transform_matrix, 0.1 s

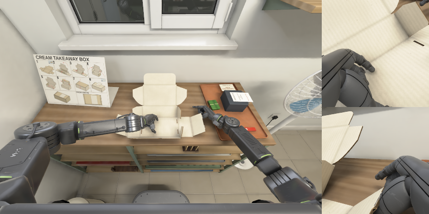R 563 -206 796, 21 77 -60, 94 0 34, 51, tips 13 -5 105, 13 80 106, 5 37 62, -8 34 55, -18 33 50. L 485 28 783, -7 -37 -93, -98 18 0, 46, tips 15 0 104, 13 -81 104, 5 -36 62, -8 -34 56, -18 -33 50. Base. Head 0 52. Camera 126 0 1406, 62 0 -78, 0 -100 0
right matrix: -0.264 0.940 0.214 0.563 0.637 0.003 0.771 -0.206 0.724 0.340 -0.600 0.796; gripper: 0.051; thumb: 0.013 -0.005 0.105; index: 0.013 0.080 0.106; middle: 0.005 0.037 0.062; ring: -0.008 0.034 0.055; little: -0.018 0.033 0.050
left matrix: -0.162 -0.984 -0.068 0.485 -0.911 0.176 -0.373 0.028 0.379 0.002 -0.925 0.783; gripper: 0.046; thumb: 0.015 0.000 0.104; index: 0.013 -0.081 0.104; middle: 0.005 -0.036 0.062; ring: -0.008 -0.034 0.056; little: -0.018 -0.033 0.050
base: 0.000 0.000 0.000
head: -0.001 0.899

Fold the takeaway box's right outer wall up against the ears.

right matrix: -0.205 0.967 0.150 0.563 0.604 0.004 0.797 -0.186 0.770 0.254 -0.585 0.800; index: 0.013 0.083 0.106; middle: 0.006 0.037 0.063
left matrix: -0.163 -0.984 -0.066 0.484 -0.913 0.176 -0.368 0.028 0.374 0.001 -0.928 0.775; gripper: 0.031; thumb: 0.012 -0.009 0.104; index: 0.012 -0.076 0.105; ring: -0.008 -0.034 0.055
